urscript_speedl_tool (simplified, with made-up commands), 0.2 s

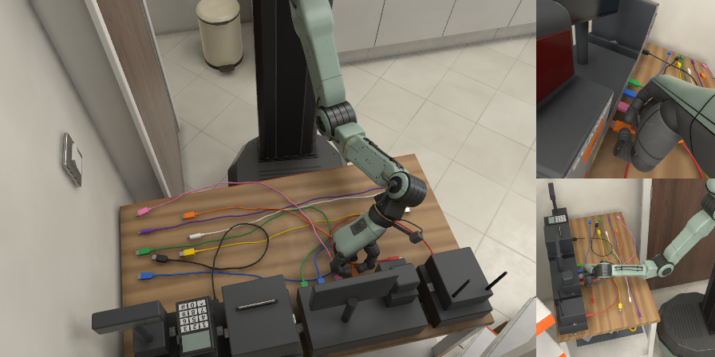R 199 1082 420, 7 94 -33, -98 1 -18, 4, tips 23 39 129, 25 70 130, 8 54 76, -13 52 67. Base. Camera 1108, -1 84 55, 100 2 0

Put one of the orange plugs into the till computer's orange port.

speedl(in_tool([0.006, -0.002, 0.006, 0.00, 0.00, 0.00]), a=5)
rq_move(255)
set_thumb([-0.002, 0.011, -0.003])
set_index([-0.001, -0.005, -0.003])
set_middle([0.000, 0.000, 0.000])
set_ring([0.000, 0.000, 0.000])
set_base([0.000, 0.000, 0.00])
